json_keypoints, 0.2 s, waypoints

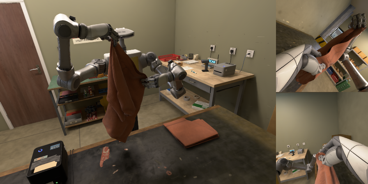R 547 -174 688, -52 58 -63, 47 81 36, 0, tips 19 53 131, 27 63 137, 8 59 136, -12 52 132. L 521 -13 430, -63 -76 -14, -77 64 3, 0, tips 19 -52 131, 27 -64 137, 6 -59 135, -11 -53 131. Base. Camera 1349 -341 768, -86 30 -42, 36 93 -8
{"right": {"points": [610.0, -243.7, 763.4, 542.6, -182.4, 684.6, 552.0, -166.2, 691.8], "thumb": [19.3, 53.2, 130.8], "index": [26.6, 63.0, 137.3], "middle": [7.5, 59.5, 136.3], "ring": [-11.7, 52.5, 132.1]}, "left": {"points": [597.3, 78.5, 447.0, 513.4, -6.3, 430.5, 528.9, -19.0, 429.8], "thumb": [19.1, -52.2, 131.0], "index": [27.1, -64.0, 136.8], "middle": [6.0, -58.9, 135.1], "ring": [-11.1, -53.3, 131.1]}, "base": [0.0, 0.0, 0.000]}

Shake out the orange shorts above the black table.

{"right": {"points": [611.2, -266.4, 758.1, 552.3, -197.6, 678.6, 563.5, -182.7, 685.8], "thumb": [23.3, 84.1, 111.6], "index": [19.4, 31.9, 122.5], "middle": [5.8, 44.9, 127.8], "ring": [-11.6, 51.5, 131.7]}, "left": {"points": [598.8, 97.1, 468.1, 525.3, 5.3, 442.2, 541.9, -5.8, 441.6], "thumb": [23.1, -84.0, 110.9], "index": [20.3, -35.2, 123.2], "middle": [6.1, -46.7, 128.6], "ring": [-11.2, -54.0, 131.1]}}
